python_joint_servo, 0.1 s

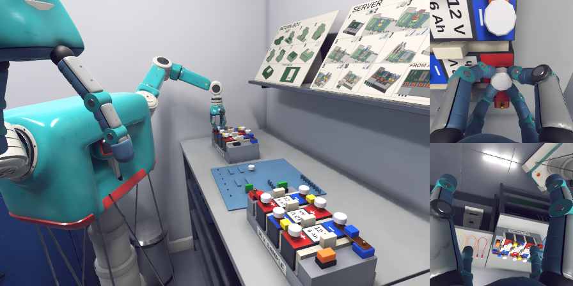R joints 122 88 -86 88 -61 115 121, 387 -418 1276, -1 0 -100, 0 100 0, 126, tips 0 -73 123, 72 0 123, 0 72 123, -72 0 123. L joints 52 124 -81 99 -64 65 -122, 240 664 987, 0 0 -100, -25 -97 0, 19, tips 0 19 122, 18 0 123, 0 -14 122, -15 0 123. Torso joints 457. Base. Camera 587 -578 1341, -27 91 -32, 96 26 -7
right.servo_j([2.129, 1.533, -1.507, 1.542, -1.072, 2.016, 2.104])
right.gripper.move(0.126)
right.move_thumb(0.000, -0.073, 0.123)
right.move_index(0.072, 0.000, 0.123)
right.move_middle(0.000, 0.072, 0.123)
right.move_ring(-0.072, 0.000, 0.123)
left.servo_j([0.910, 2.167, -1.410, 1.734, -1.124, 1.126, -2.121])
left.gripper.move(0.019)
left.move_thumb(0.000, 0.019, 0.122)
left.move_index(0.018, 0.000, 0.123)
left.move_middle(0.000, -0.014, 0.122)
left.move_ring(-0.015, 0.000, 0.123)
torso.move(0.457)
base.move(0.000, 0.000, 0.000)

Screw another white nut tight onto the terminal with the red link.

right.servo_j([2.127, 1.534, -1.507, 1.540, -1.073, 2.015, 2.101])
left.servo_j([0.931, 2.161, -1.412, 1.734, -1.135, 1.139, -2.592])
left.gripper.move(0.005)
left.move_thumb(0.000, -0.006, 0.107)
left.move_index(-0.019, -0.001, 0.095)
left.move_middle(0.000, 0.020, 0.095)
left.move_ring(0.019, -0.001, 0.097)
